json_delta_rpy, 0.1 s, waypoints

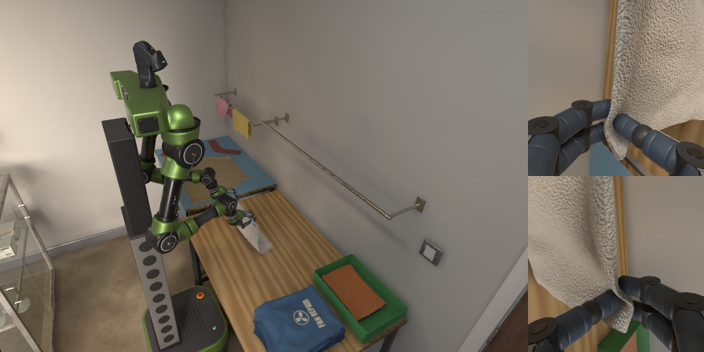R 410 -137 261, 82 11 -56, 56 -1 83, 0, tips 0 -5 140, 12 9 144, -12 9 144. L 411 75 261, 82 -11 -56, -56 1 -83, 0, tips 0 6 140, 12 -9 144, -12 -11 145. Base. Camera -169 -1261 1349, 42 73 -54, 87 -48 3

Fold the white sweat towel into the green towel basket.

{"right": {"position": {"x": 20.4, "y": -7.6, "z": 18.7}, "rotation": {"roll": -0.3, "pitch": -2.5, "yaw": -0.1}, "thumb": {"thumb_x": 0.0, "thumb_y": 20.7, "thumb_z": -13.0}, "index": {"index_x": 0.0, "index_y": -20.0, "index_z": -10.1}, "middle": {"middle_x": 0.0, "middle_y": -20.8, "middle_z": -10.6}}, "left": {"position": {"x": 20.0, "y": -7.3, "z": 18.0}, "rotation": {"roll": 0.0, "pitch": -2.5, "yaw": 0.0}, "thumb": {"thumb_x": 0.0, "thumb_y": -21.0, "thumb_z": -12.8}, "index": {"index_x": 0.0, "index_y": 20.9, "index_z": -10.5}, "middle": {"middle_x": 0.0, "middle_y": 22.0, "middle_z": -11.3}}, "base": {"forward": -0.1, "left": 0.5, "turn_left": 0.0}}
